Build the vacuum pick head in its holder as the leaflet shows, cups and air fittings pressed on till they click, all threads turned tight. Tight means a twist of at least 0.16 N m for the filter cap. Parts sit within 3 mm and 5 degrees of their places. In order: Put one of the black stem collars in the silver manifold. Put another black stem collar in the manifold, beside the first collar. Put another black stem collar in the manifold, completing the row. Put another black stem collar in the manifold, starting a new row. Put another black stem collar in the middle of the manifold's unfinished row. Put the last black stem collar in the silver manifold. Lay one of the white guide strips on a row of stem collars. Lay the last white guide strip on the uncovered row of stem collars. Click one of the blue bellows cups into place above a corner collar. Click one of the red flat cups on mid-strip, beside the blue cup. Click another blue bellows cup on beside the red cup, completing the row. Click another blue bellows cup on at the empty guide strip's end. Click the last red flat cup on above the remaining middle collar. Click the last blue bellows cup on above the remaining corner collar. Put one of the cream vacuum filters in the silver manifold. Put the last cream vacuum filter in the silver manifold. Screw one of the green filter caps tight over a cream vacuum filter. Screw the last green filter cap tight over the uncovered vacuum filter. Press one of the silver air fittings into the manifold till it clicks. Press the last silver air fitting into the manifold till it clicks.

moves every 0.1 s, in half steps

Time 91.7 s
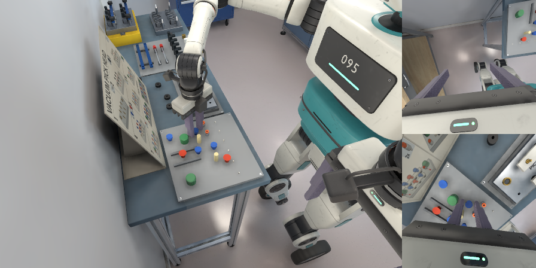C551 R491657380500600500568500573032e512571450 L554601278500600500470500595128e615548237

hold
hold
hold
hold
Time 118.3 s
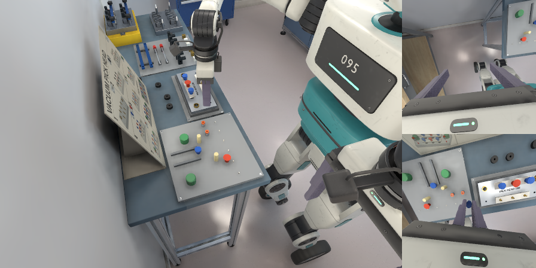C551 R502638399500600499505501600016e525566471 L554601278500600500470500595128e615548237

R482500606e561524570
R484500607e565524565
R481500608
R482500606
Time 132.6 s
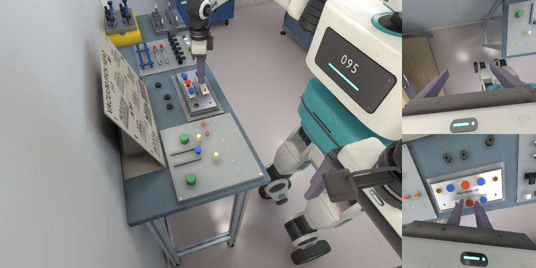C551 R497644437500600500505500600034e548577492 L554601278500600500470500595128e615548237

R498468433e455468473
R494482412
R496496403
R497502402
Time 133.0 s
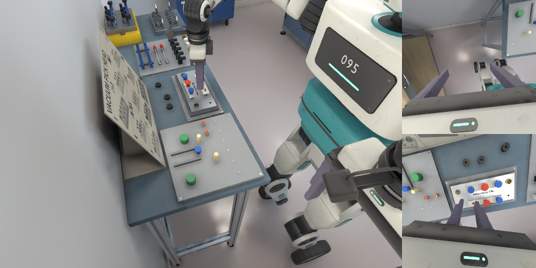C551 R497640419500600501505499600034e536570483 L554601278500600500470500595128e615548237

R495502401
R496502399
R496500399e446476427
R497502402
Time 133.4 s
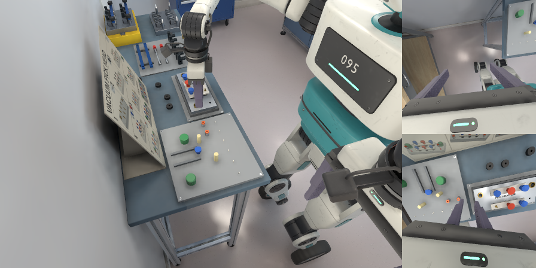C551 R496640397500600501505499600034e522566466 L553601278500600500470500595128e615548237

R495502401
R495508401
R496512403
R497522411
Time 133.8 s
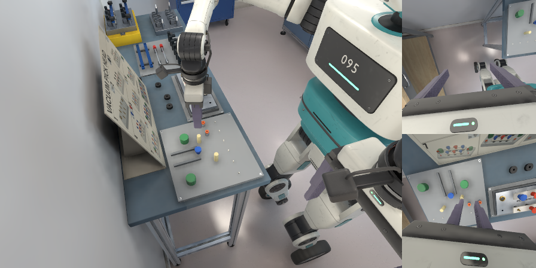C551 R495642375501600501505499600034e512565447 L553601278500600500470500595128e615548237

R495528419
R496528437
R498522457e493502462
R498512479e498498481
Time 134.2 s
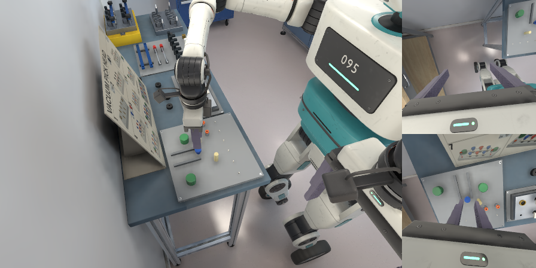C551 R494648361501600501505499600034e508567433 L553601278500600500470500595128e615548237

hold
hold
hold
R500512500
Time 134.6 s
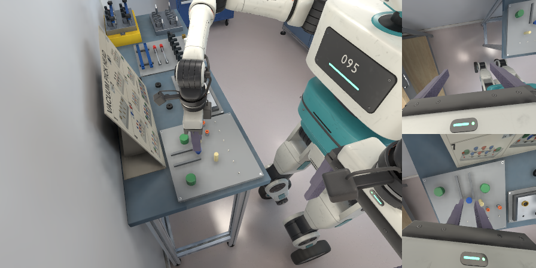C551 R494648360500600500505500600034e508567432 L553601278500600500470500595128e615548237

R499526502
R501534503
R500534500
R500528500
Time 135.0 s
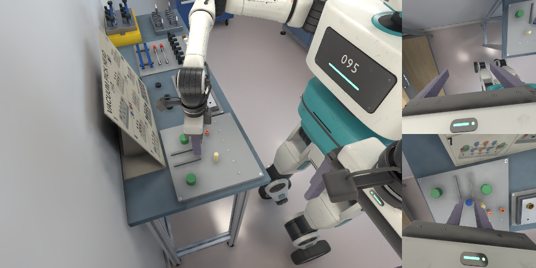C551 R494654360500600500505500600034e508570432 L554601278500600500470500595128e615548237

R500520500
hold
R500502500
R500500500500500500480
hold
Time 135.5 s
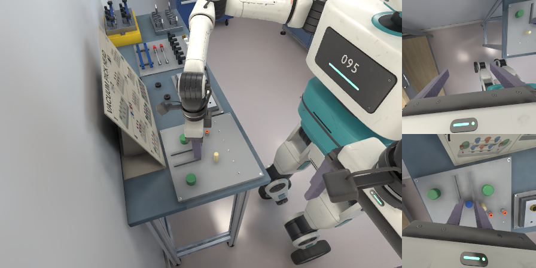C551 R494657360500600500505500600034e508571432 L554601278500600500470500595128e615548237

hold
hold
hold
hold
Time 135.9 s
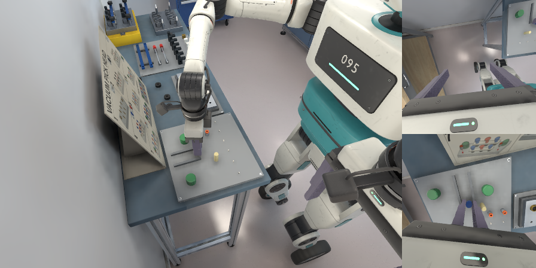C551 R494657360500600500505500600018e508571432 L554601278500600500470500595128e615548237

hold
hold
R500478500
R500452500500500500497
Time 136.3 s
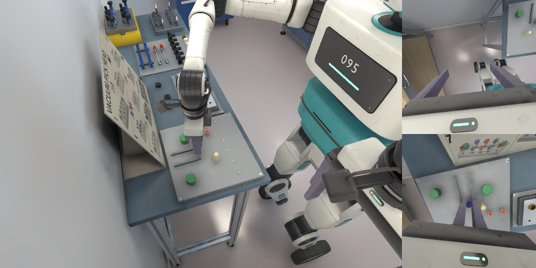C551 R494654360500600500505500600016e508571432 L553601278500600500470500595128e615548237

R501426503499500502497
R503416512500500500500
R504432544
R506462578
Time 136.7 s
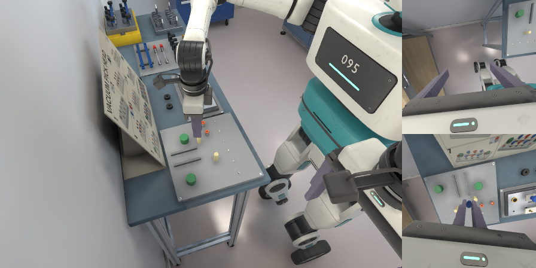C551 R495639367500600500505500600016e510563438 L554601278500600500470500595128e615548237

R509484596e527492589
R511496602e534498593
R511500602e540506591
R511500602
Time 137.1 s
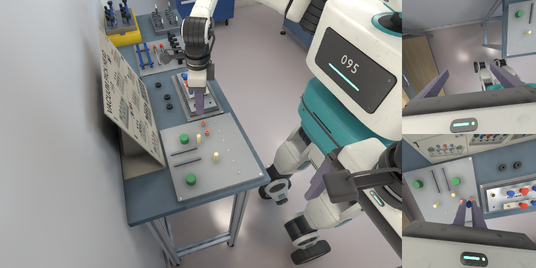C551 R497637389500600499505501600016e517563459 L554601278500600500470500595128e615548237

R511500602
R510502603
R510502603
R511502602
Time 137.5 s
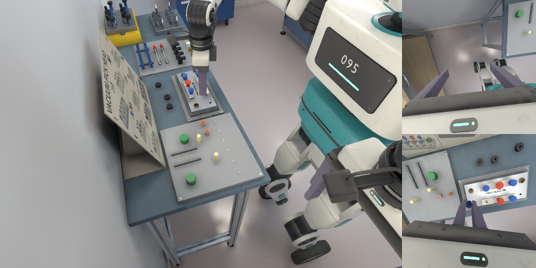C551 R499637412500600499505501600016e531568478 L554601278500600500470500595128e615548237

R509510595
R508520583
R505530551
R502536521
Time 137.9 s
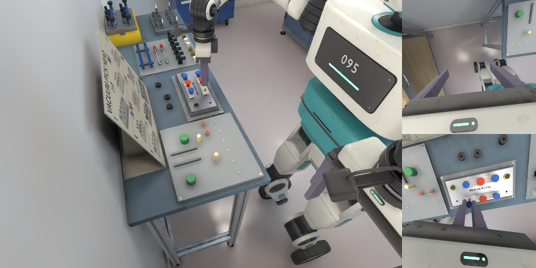C551 R501642426500600499505501600016e543574488 L554600278500600500470500595128e615548237

R500524504
R500508500
R501500498500500500505
hold
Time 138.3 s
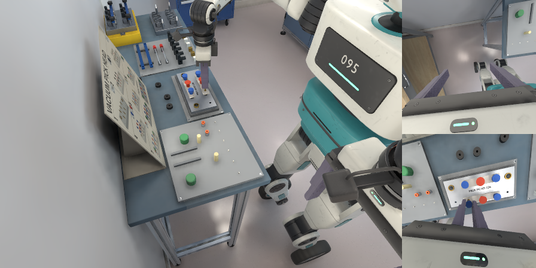C551 R501645427500600500505500600019e543575488 L554601278500600500470500595128e615548237

R498500499
hold
R500500500500500500504
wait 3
R500502500
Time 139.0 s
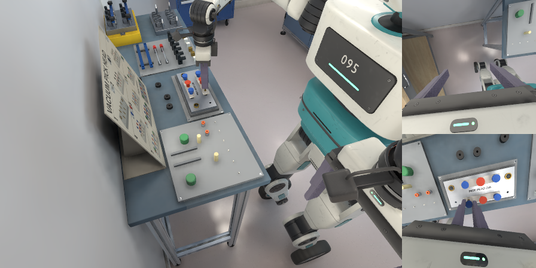C551 R501645426500600500505500600020e543575488 L554601278500600500470500595128e615548237

R498504499
R497508501
R499510502
R500510500
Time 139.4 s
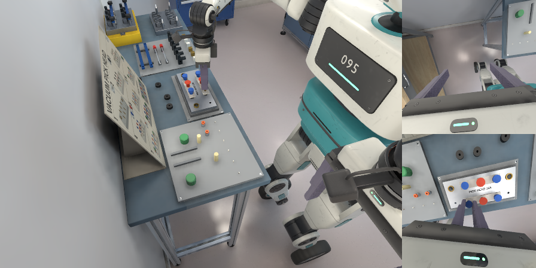C551 R500646427500600500505500600020e543575488 L554601278500600500470500595128e615548237

R500512500
R500514500
R500518500
R502520501
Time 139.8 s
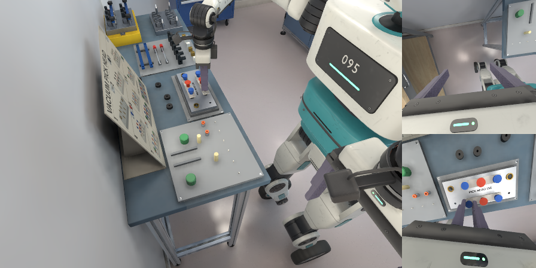C551 R500647427500600500505500600020e543575488 L554601278500600500470500595128e615548237

hold
R500506500
R500500500
R500496500
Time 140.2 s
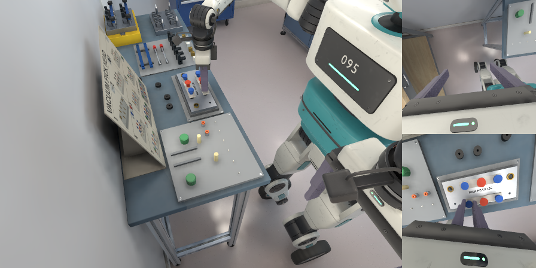C551 R500648427500600500505500600020e543576488 L553601278500600500470500595128e615548237

hold
hold
R500498500
R500500500500500500510e502492501
R500502500
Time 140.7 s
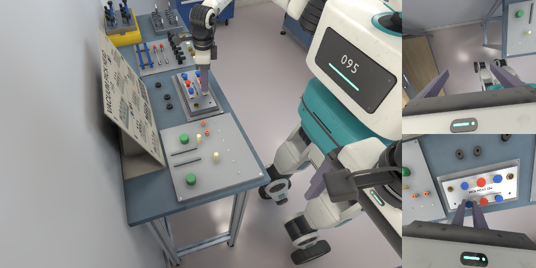C551 R500648427500600500505500600024e543575488 L554600278500600500470500595128e615548237

hold
hold
hold
hold
R501478498500500500494
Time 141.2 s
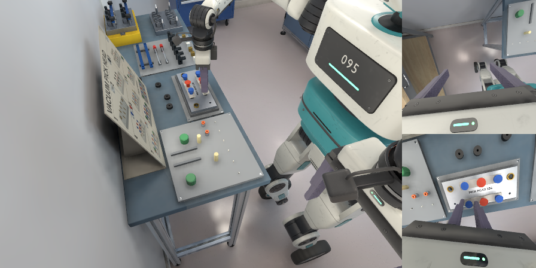C551 R500648427500600500505500600030e543575488 L554601278500600500470500595128e615548237

R500460491
R496460461
R492472430
R490486412
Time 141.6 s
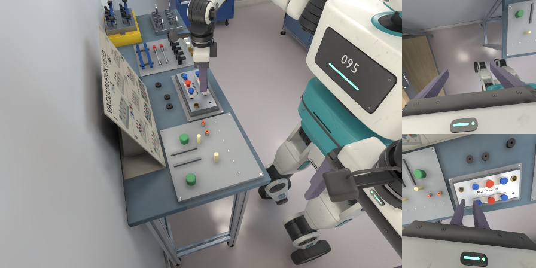C551 R499640416500600500505500600024e537571483 L554601278500600500470500595128e615548237

R491498404e432470432
R493502400
R489502400
R490508401
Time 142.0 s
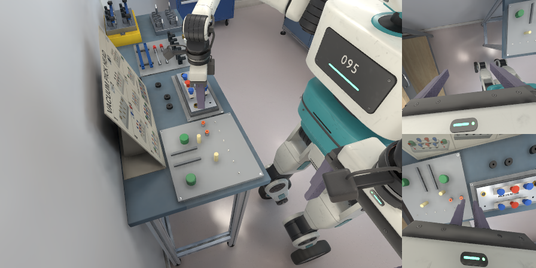C551 R497640397500600501505499600024e522566467 L554601278500600500470500595128e615548237

R490514403
R491524410
R492530417e468502426
R493526438
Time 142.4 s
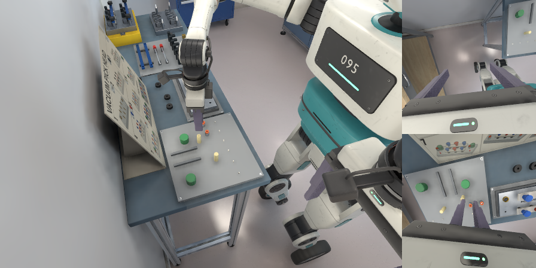C551 R495646375501600501505499600024e512566448 L553601278500600500470500595128e615548237

R495522458
R498512479
R500504496
hold
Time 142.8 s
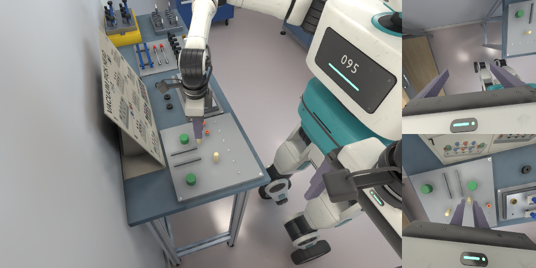C551 R495648371500600500505500600024e510567443 L554601278500600500470500595128e615548237

hold
R500512500
R498524499
R498526499
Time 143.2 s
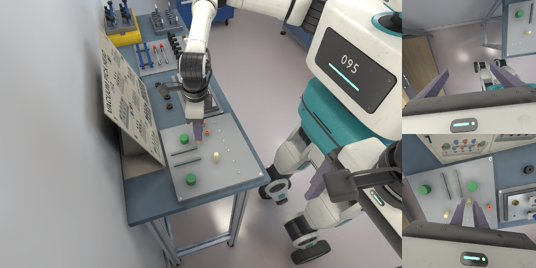C551 R495651371500600500505500600024e510568443 L554601278500600500470500595128e615548237

R500518500
R500510500
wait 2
R500500500500500500484
hold
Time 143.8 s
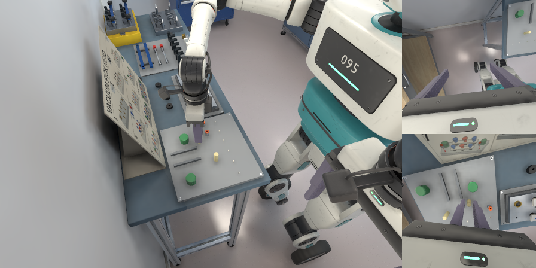C551 R495653371500600500505500600024e510569443 L554601278500600500470500595128e615548237

hold
hold
hold
hold
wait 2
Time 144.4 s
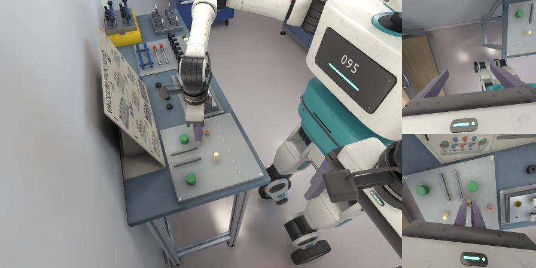C551 R495653371500600500505500600013e510569443 L554601278500600500470500595128e615548237

R500476500
R499450502
R500426504
R498416514
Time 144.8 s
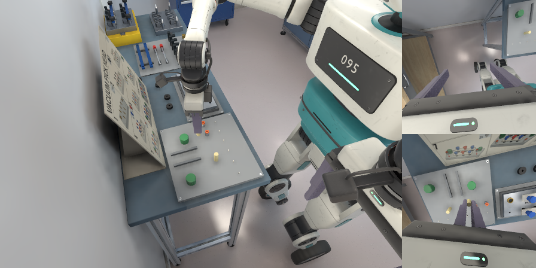C551 R495641372500600500505500600013e511565444 L554601278500600500470500595128e615548237

R492434547
R485462581e528486568
R481486599e536498580
R479496603
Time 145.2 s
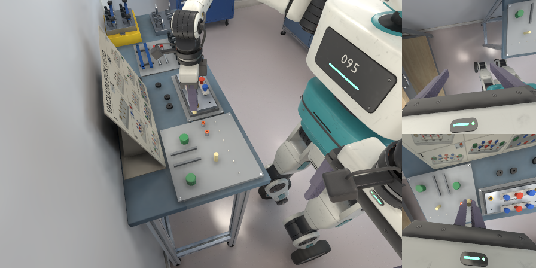C551 R491634389500600499505501600013e517562458 L554601278500600500470500595128e615548237

R479500603
R479500603502500501500
R479502603
R479502603
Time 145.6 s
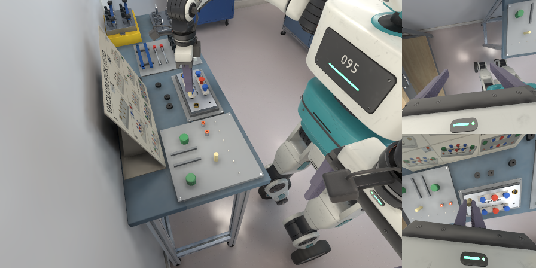C551 R487634412500600499505501600013e527567474 L554601278500600500470500595128e615548237

R478500605e547510550
R478500605
R477500602
R479500603
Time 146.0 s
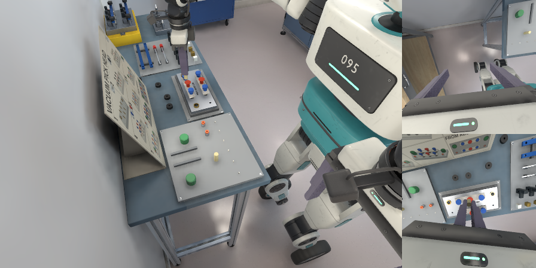C551 R482634435500600499505501600013e537570484 L554601278500600500470500595128e615548237

R479500603
R481506599
R483532580
R488556556
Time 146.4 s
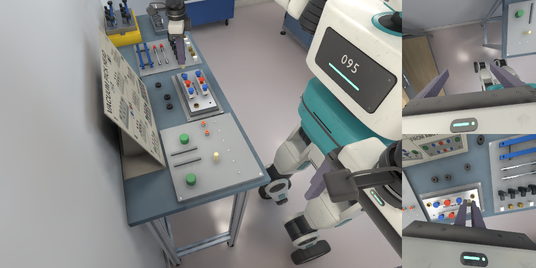C551 R479636453500600499505501600013e544574489 L554601278500600500470500595128e615548237

R494558528
R498548508
R500526500
hold
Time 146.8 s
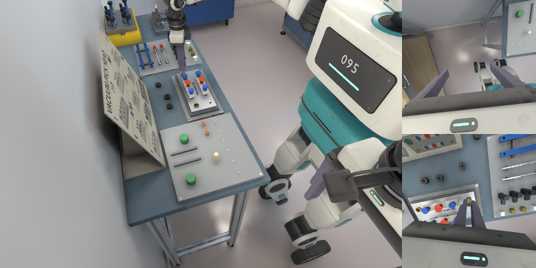C551 R478647457500600500505500600013e545576490 L554601278500600500470500595128e615548237

hold
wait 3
R499500497
hold
hold
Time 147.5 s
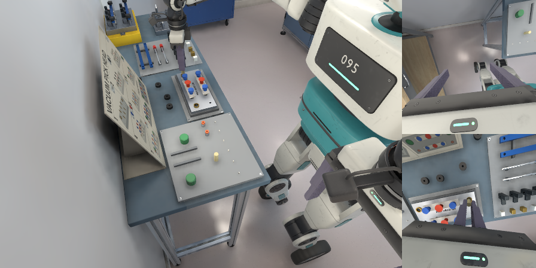C551 R478646456500600500505500600013e545576490 L554601278500600500470500595128e615548237

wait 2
R500504500
R500508500
R500510500
R500510500
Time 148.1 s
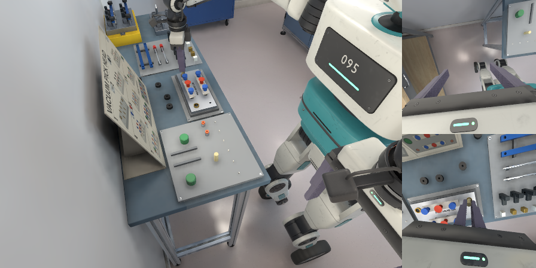C551 R478648456500600500505500600013e545576490 L554601278500600500470500595128e615548237

R500512500
R500514500
R500512500
R500510500
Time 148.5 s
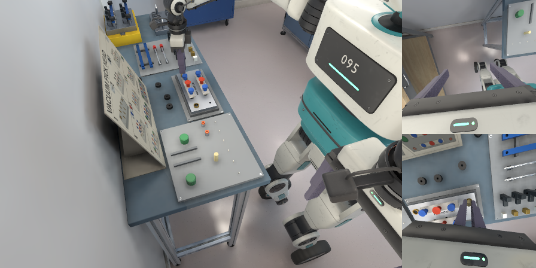C551 R478651456500600500505500600013e545577490 L554601278500600500470500595128e615548237

R500510500
R500512500
R500512500
R500510500500500500511
